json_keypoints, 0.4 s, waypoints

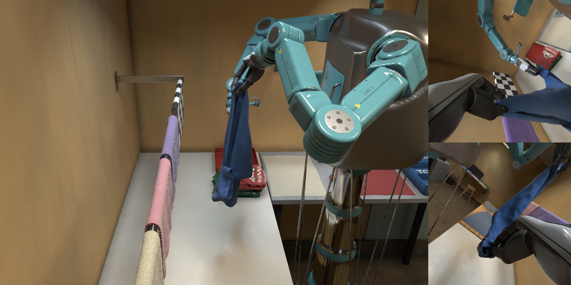R 381 -105 355, 2 26 -97, 6 96 26, 0, tips 16 42 123, 21 56 125, 4 53 123. L 396 107 631, 49 0 -87, -17 98 -9, 0, tips 14 -41 124, 26 -48 125, 4 -51 125. Base. Camera 453 1142 986, 1 -89 -45, -100 -1 0
{"right": {"points": [379.4, -136.3, 471.1, 380.6, -115.0, 352.6, 381.8, -95.7, 357.8], "thumb": [16.1, 42.0, 122.7], "index": [20.7, 55.7, 124.9], "middle": [4.2, 52.9, 122.9]}, "left": {"points": [336.9, 106.9, 735.0, 394.4, 117.2, 629.7, 397.8, 97.5, 631.6], "thumb": [14.2, -40.7, 123.9], "index": [25.8, -48.2, 125.0], "middle": [3.8, -51.1, 124.8]}, "base": [0.0, 0.0, 0.000]}

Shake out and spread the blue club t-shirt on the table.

{"right": {"points": [379.0, -134.5, 467.8, 380.3, -113.2, 349.3, 381.6, -93.9, 354.5], "thumb": [17.3, 56.2, 116.8], "index": [20.0, 43.8, 120.0], "middle": [4.3, 51.6, 122.2]}, "left": {"points": [336.0, 106.6, 736.0, 394.0, 116.9, 630.9, 397.3, 97.3, 632.7], "thumb": [17.3, -60.8, 115.6], "index": [19.7, -36.0, 119.3], "middle": [4.9, -45.0, 121.7]}, "base": [0.0, 0.0, -0.001]}
